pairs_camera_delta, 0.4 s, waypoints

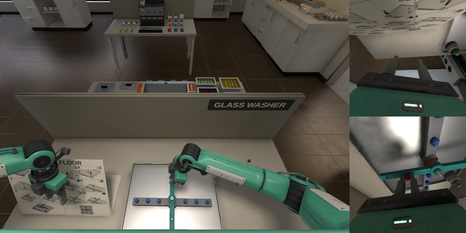R -12 292 743, -35 69 63, 1 68 -74, 14. L -426 294 578, -10 87 48, 95 23 -21, 53. Base. Head 0 48. Camera 867, 0 -67 -75

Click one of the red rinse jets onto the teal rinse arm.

R: position x=-1 y=+13 z=+15 rotation rx=-3.1 ry=+0.4 rz=+0.2 grip=-14 | L: position x=+0 y=+0 z=+0 | base forward=+0 left=+0 turn_left=+0.0 | head pan=+0.2 tilt=+0.6
